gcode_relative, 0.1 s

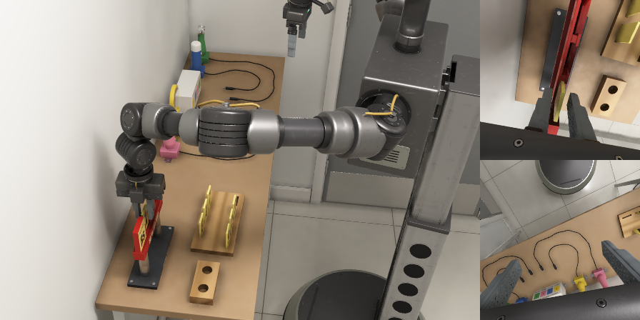R 361 -138 415, 0 0 -100, 0 100 0, 110. L 584 454 193, -1 0 -100, -97 -23 1, 22. Base. Camera 36 1358 1239, 24 -73 -64, -95 -33 2

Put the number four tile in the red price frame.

T2 G91 G1 X0.0 Y0.0 Z11.0
